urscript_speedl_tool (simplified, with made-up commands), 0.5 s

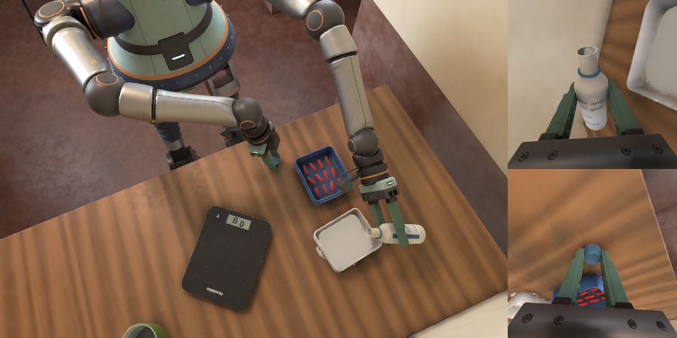R -1 918 403, 25 97 -8, 30 0 95, 24. L 263 845 172, 27 34 -90, -42 88 21, 41. Camera 937, -6 92 38, 100 6 0

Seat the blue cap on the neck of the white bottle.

right: speedl(in_tool([0.000, 0.000, 0.000, 0.00, 0.00, 0.00]), a=5)
right: rq_move(253)
left: speedl(in_tool([0.002, -0.004, -0.004, 0.00, 0.00, -0.09]), a=5)
left: rq_move(143)
